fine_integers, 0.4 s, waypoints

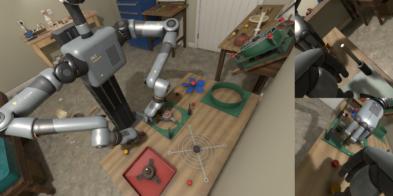R 402 -234 59, 0 0 -100, 31 95 0, 30, tips 17 24 124, 26 70 124, 6 70 124, -13 40 66. L 412 -57 50, 1 -1 -100, 22 97 0, 29, tips 18 -29 122, 26 -74 124, 6 -74 124, -13 -40 66. Base. Camera 773 -375 731, -52 46 -72, 80 57 -20
40193,-23353,5919,4857,30991,-43,2955,1696,2403,12371,2564,7008,12423,560,7008,12440,-1309,4005,6645,41238,-5663,4986,3504,31122,-78,2853,1794,-2914,12192,2604,-7441,12450,560,-7395,12438,-1308,-3994,6646,0,0,0

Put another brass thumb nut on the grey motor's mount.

40193,-23420,3283,4854,30959,-218,2856,1701,2593,12372,2522,7032,12426,560,6918,12444,-1311,4005,6656,43728,-4618,4787,3458,31149,-56,4237,1847,-1487,12418,2624,-7495,12443,560,-7454,12419,-1323,-3998,6615,-14,0,22
